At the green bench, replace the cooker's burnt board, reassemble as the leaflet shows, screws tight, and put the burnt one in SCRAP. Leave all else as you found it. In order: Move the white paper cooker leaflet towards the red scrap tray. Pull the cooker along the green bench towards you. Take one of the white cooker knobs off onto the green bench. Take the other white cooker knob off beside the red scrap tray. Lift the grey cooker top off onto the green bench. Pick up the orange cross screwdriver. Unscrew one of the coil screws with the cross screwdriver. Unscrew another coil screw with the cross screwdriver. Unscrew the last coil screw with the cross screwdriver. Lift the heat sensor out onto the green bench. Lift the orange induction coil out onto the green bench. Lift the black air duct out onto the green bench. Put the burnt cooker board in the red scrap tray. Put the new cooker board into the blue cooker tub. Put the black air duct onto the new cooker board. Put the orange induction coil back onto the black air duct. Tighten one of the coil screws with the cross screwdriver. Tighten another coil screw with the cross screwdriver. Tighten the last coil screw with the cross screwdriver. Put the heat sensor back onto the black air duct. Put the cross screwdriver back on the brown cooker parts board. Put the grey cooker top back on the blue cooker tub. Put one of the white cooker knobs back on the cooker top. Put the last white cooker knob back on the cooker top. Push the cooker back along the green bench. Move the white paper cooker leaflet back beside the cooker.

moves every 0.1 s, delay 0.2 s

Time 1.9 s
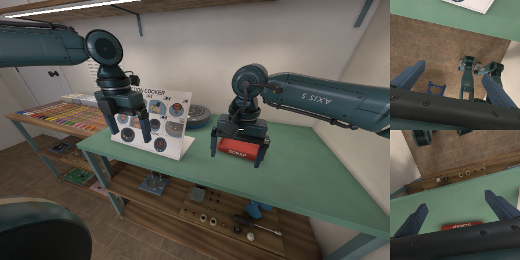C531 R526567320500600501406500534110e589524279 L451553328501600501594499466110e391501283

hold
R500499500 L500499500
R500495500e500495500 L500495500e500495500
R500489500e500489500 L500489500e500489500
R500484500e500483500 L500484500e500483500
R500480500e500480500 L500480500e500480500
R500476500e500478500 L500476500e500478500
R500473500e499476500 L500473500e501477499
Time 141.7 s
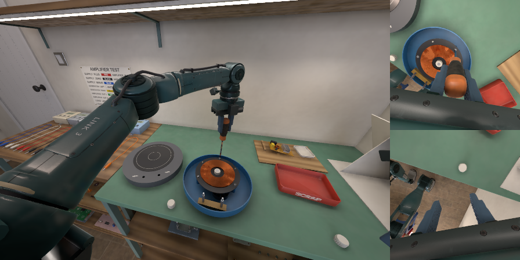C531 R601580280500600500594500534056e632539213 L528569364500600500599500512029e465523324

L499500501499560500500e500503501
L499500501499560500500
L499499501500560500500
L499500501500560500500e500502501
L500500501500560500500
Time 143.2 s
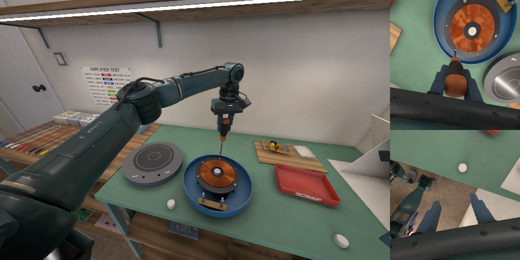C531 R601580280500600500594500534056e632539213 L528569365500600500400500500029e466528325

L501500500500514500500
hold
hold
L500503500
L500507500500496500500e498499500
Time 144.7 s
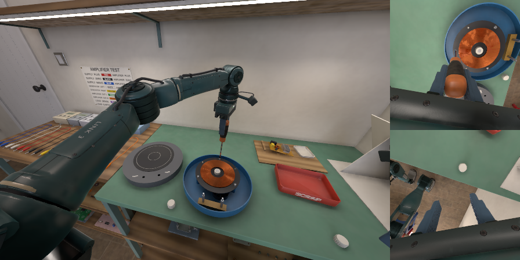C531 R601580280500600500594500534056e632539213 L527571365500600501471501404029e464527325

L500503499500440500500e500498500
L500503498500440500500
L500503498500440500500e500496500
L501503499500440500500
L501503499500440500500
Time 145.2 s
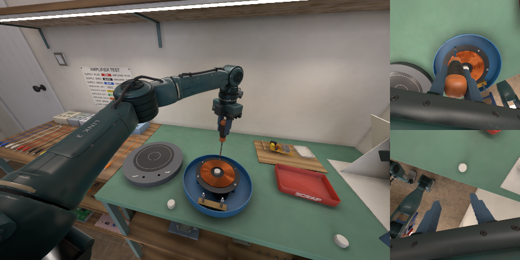C531 R601580280500600500594500534056e632539213 L527571364500600501563500422029e464526325

L501503499500441500500e501497499
L501503499500440500500
L502503500500440500500
L502503500500440500500e503497499
L501503500500440500500
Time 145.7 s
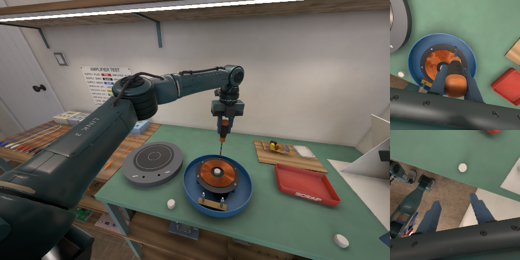C531 R601580280500600500594500534056e632539213 L528571364500600500596500528029e464524324

L501503501500441500500
L501503501500440500500e502497498
L501503501500440500500
L500503501500443500500
L500503501500464500500
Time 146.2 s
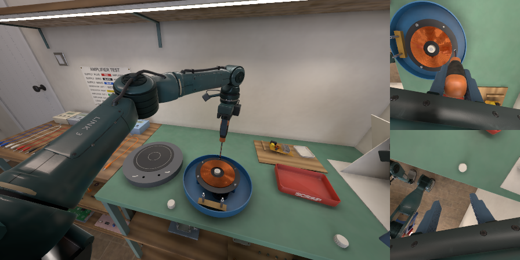C531 R601580280500600500594500534056e632539213 L528571364500600500531500595029e465522323

L500503500500486500500
hold
hold
L499493499499507500500
L497485497499517500500e498491497
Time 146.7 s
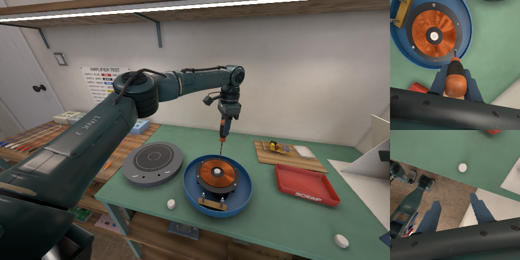C531 R601580280500600500594500534056e632539213 L528571365500600501489499599029e466522323

L494484494499534500500e493491499
L492492492500547500500e487496502
L491498492499554500500e486501504
L490499492499557500500e484500503
L490498491499556500500
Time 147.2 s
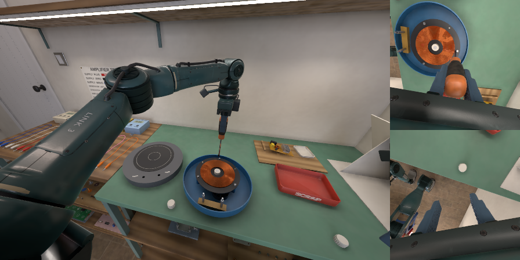C531 R601580280500600500594500534056e632539213 L525566361500600500551500586029e461519323

L491498491500556500500
L491499491499556500500
L491499491499556500500e487502502
L491498491499556500500e487500501
L491498491500557500500e487501501
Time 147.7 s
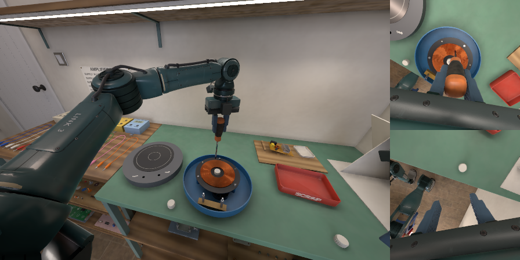C531 R601580280500600500594500534056e632539213 L520566357500600500600500502029e453521325

L490498492500556500500e487504502
L490498491500556500500e488504502
L491498491499556500500e489505502
L491499491499556501500e489504501
L491499491500556501500e489504501
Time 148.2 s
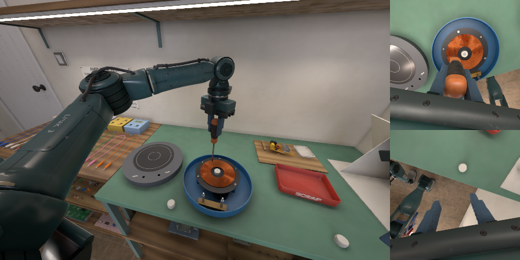C531 R601580280500600500594500534056e632539213 L515565352500600500553500415029e446522325

L491498491500556500500e489505501
L491498492499556500500e488504500
L490498492499556500500e488504500
L491498491499556500500e489504500
L491499491500556500500e489504500
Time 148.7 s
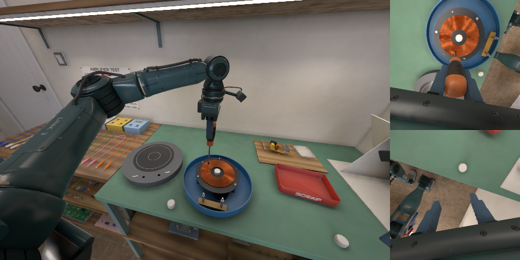C531 R601580280500600500594500534056e632539213 L511564347500600500456500410029e440524326

L491499491500557500500
L491498491500556500500
L490498491499557500500
L491498491499557500500e490503499
L491498491500556500500e490494497
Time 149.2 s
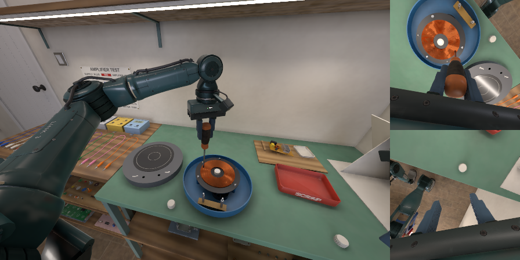C531 R601580280500600500594500534056e632539213 L506563342500600500400500491029e435528326

L491498491500556500500e488493496
L490498491500556500500e490500498
L491499492499553500500e491504499
L495499495499534500500e496504500
hold
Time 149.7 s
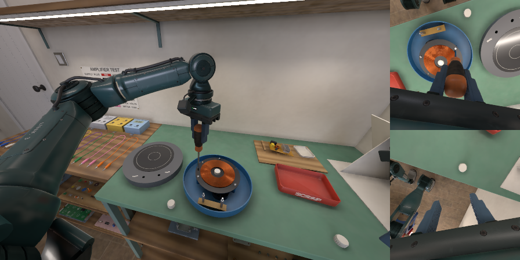C531 R601580280500600500594500534056e632539213 L501563338501600500432500573029e430527325

L500500500500502501500
hold
hold
L503513503
L505525506
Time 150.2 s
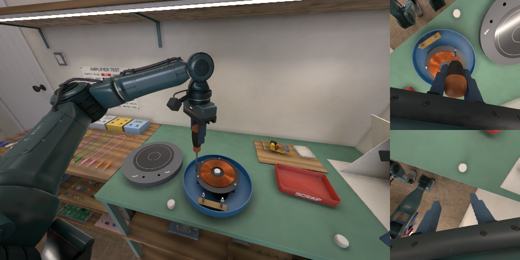C531 R601580280500600500594500534056e632539213 L500562337500600500448500585029e429527325

L504525505
L502515502500496499500
L500508500501476499500
L499505501501455500500e497497499
L499503501500443500500e497493498
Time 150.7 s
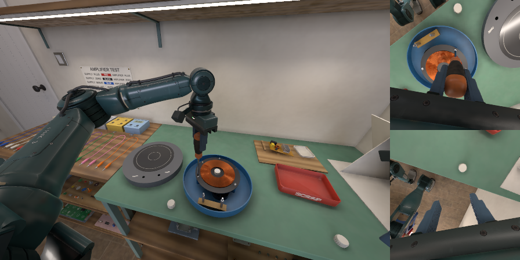C531 R601580280500600500594500534056e632539213 L502572339500600500437500578029e429532326

L498503501500440500500
L498503500500441500500
L498502500500441500500e499496499
L498502500500441501500
L498502500500440501500e498493498
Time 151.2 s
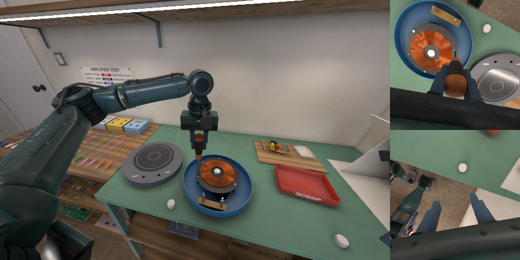C531 R601580280500600500594500534056e632539213 L501572340501600501401501485029e428529325

L498502499500441500500
L499502499500440500500
L499502499500440501500e501495499
L500502498499441501500
L499502498500441500500e499493498
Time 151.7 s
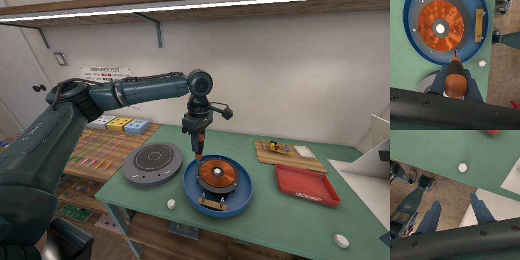C531 R601580280500600500594500534056e632539213 L501572339500600501457501410029e428527324

L500502498500441500500
L500502499499441500500e500492498
L501502499499441500500
L501502499500440500500
L501502499500440500500e502493498
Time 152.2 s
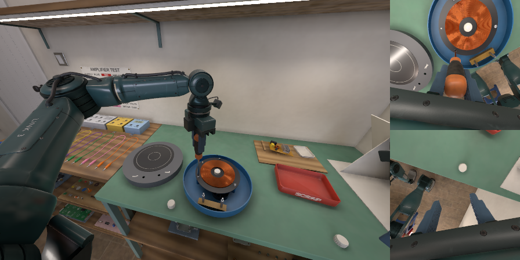C531 R601581280500600500594500534056e632539213 L501572339500600500567500426029e428523323

L501502499500441500500
L501503500500441500500e501491497
L501503500500441500500
L501503500500440500500
L501503501500440500500e502491497
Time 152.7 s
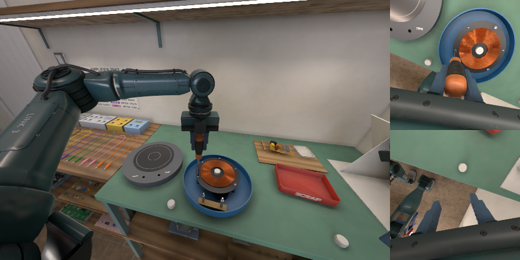C531 R601580280500600500594500534056e632539213 L502572338500600500599500513029e428519322

L501503501500445500500
L500503500500464500500
hold
hold
hold
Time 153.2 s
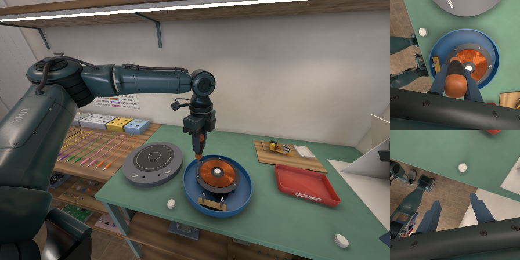C531 R601580280500600500594500534056e632539213 L502572339500600500555500583029e429515321

L500499500
L500495500499504500500
L499494500499524500500
L499496500500546500500e499503501
L499499500500558500500
L499499499500560500500
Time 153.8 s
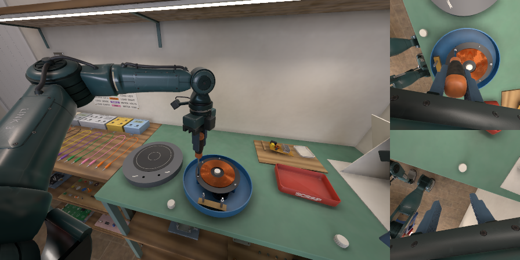C531 R601580280500600500594500534056e632539213 L502570339500600500573500569029e429516321

L499500499499561500500
L499500500499561500500e499506502
L499500501500560500500
L499499501500560500500
L498500500500559500500
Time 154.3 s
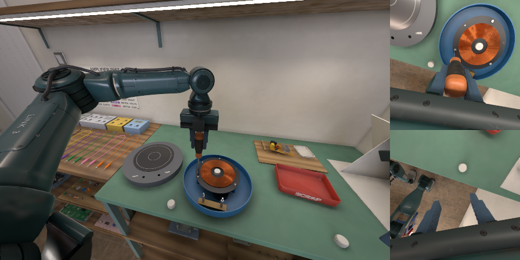C531 R601580280500600500594500534056e632539213 L501570338500600499598500478029e428520322

L499500501500561500500e499507502
L499500501500561500500
L500500501500560500500
L500500501500560500500e501506502
L500500501500560501500
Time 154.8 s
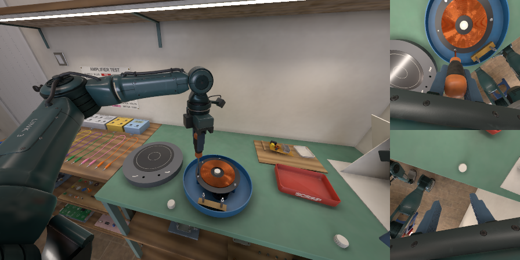C531 R601580280500600500594500534056e632539213 L501570339500600500515500401029e428525324

L501499501500561501500
L501500501499560500500e501504501
L501500502499560500500
L501500501500560500500
L501500500500561500500
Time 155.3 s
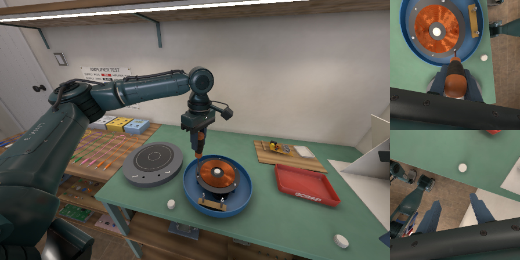C531 R601581280500600500594500534056e632539213 L501570339500600500419500441029e429528324

L501500500499561500500e500505501
L501500500499561500500
L502502500500556500500
L501505500500535500500
L500507499500510500500
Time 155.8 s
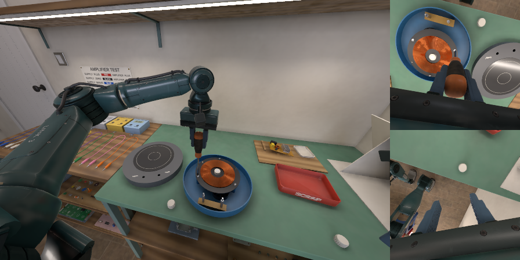C531 R601580280500600500594500534056e632539213 L502570340500600500410500544029e430531325

L500505500500478500500e497498499
L499503501500454500500e499495499
L498503501500441500500
L498503500500439500500e497494498
L498503500500438500500
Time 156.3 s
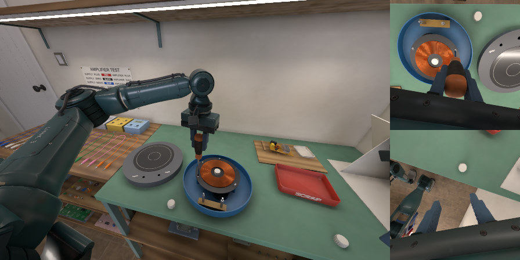C531 R601580280500600500594500534056e632539213 L502572340500600500406500534029e429531325

L498503499500438501500
L499503499500439501500
L499503499500439500500e498493498
L499503499500438500500
L499503498500438500500
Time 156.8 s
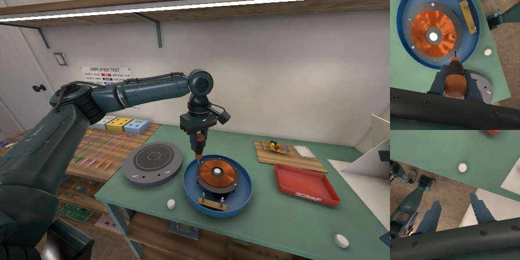C531 R601580280500600500594500534056e632539213 L501572339500600501434501425029e428528324

L500503498500438500500
L500503499500439500500e500493498
L500503499499439500500
L500503499499438500500
L501503499500439500500e501492498
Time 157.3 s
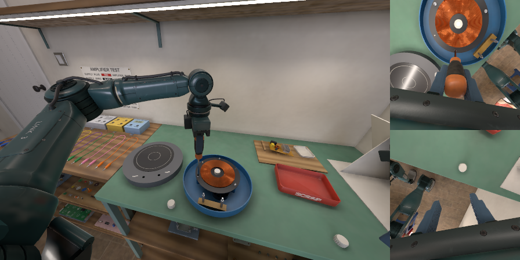C531 R601580280500600500594500534056e632539213 L501572339500600501536501407029e428524324

L501503499500439500500
L501503499500439500500
L501503500500438500500e501492498
L501503500500439500500
L501503500500438500500
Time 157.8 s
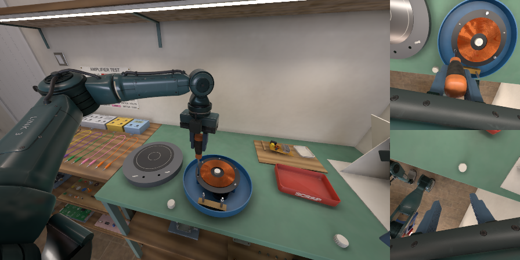C531 R601580280500600500594500534056e632539213 L501572338500600500598500478029e428522323

L501503501500438500500e502491497
L501502501500442500500
L500499500500463500500
L500495500500489500500
L500494500500521500500
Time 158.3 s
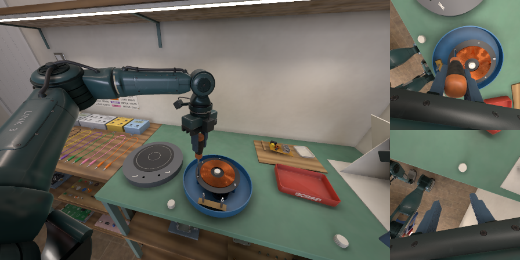C531 R601581280500600500594500534056e632539213 L502572339500600500560500580029e429517321

L500496499499545500500
L499499499499557500500e499506502
L498500500500560500500
L498499500500560500500
L499500500500560500500
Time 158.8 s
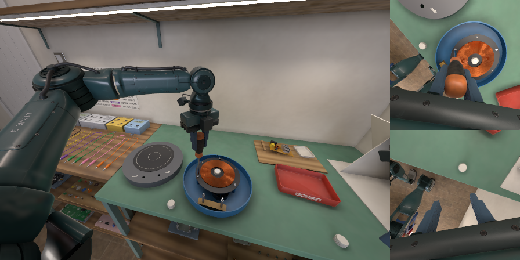C531 R601580280500600500594500534056e632539212 L502570338500600500595500532029e428519322

L499500500500560500500e500506502
L499500500500561501500
L499499501500561500500
L499500501499560500500e500507502
L499500501499560500500
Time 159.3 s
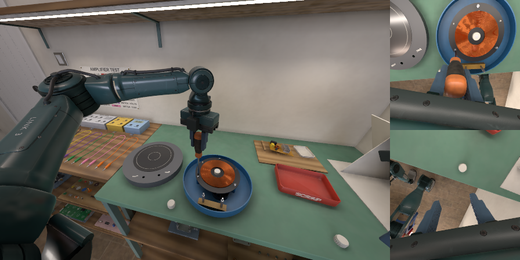C531 R601580280500600500594500534056e632539213 L501570338500600500572500430029e428524323

L500500501500560500500
L500500502500561500500e502506502
L500500502500560500500
L500500501500560500500
L501500501500561500500e501503501
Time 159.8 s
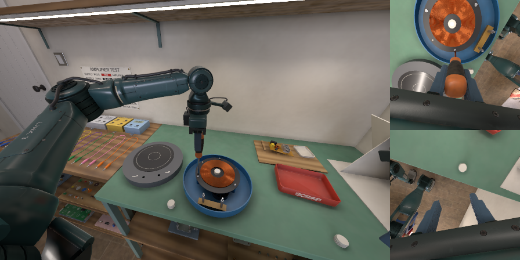C531 R601580280500600500594500534056e632539213 L501570339500600500472500404029e428527324

L501500501500561500500
L501499500500560500500
L501500500500560500500
L502500500500560500500e502503501
L502501500499560500500
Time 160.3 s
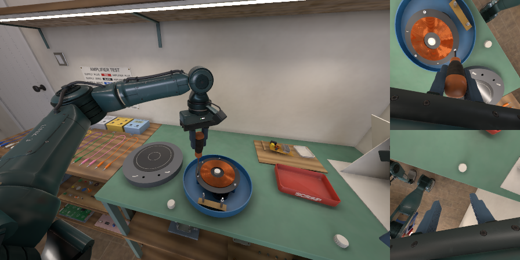C531 R601580280500600500594500534056e632539213 L501570339500600500402500481029e429530325

L501501500500556500500
L500501500500536500500
hold
L500500500500502500500
hold
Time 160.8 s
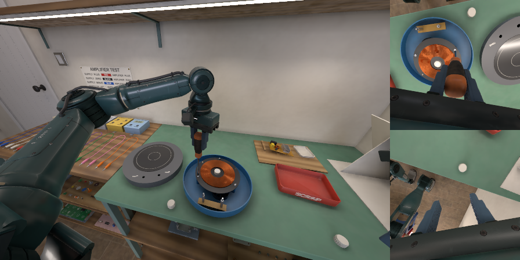C531 R601580280500600500594500534056e632539213 L502571340500600500422500562029e430532326

hold
L500503500
L500506500500496500500
L500505500500476500500
L499502500500454501500e499495499
L499503500500442500500
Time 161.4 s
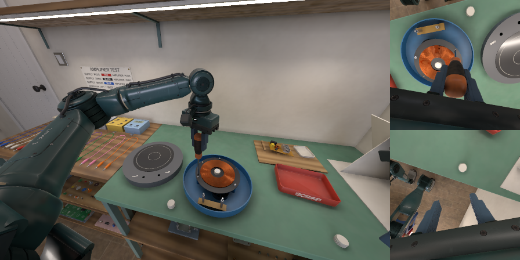C531 R601580280500600500594500534056e632539213 L502572340501600500419500558029e429533326

L498503500500439500500
L498503500500438500500e499496499
L498503499500439500500
L499503499500440500500e499493498
L499503499500440501500
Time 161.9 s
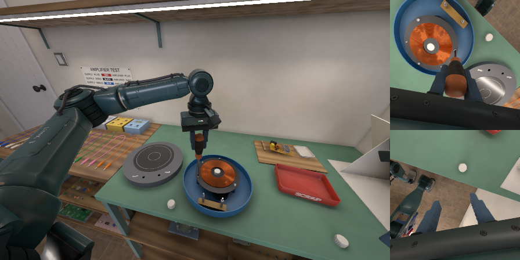C531 R601581280500600500594500534056e632539213 L501572340501600501409501459029e428530325

L499503499499439501500
L499503498500439500500e499495499
L499503498500439500500
L500503498500440500500
L501503499499439500500e501493498
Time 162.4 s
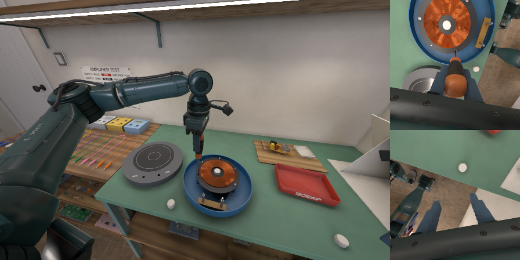C531 R601580280500600500594500534056e632539213 L501572339500600501494501400029e428527324

L501503499499440500500
L501503499500439500500
L501503499500439500500e500492498
L501503499500439500500
L501503500500439500500
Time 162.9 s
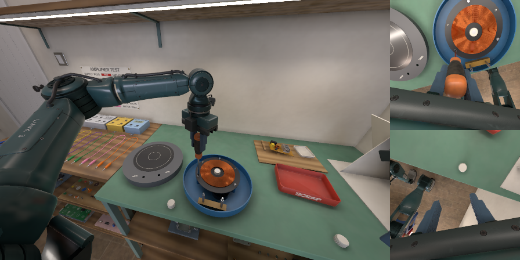C531 R601580280500600500594500534056e632539213 L501571339500600500586500448029e428523323

L501503500500439500500
L501503500500439500500e502492498
L501503500500440500500
L501502501500444500500
L501499501500464500500
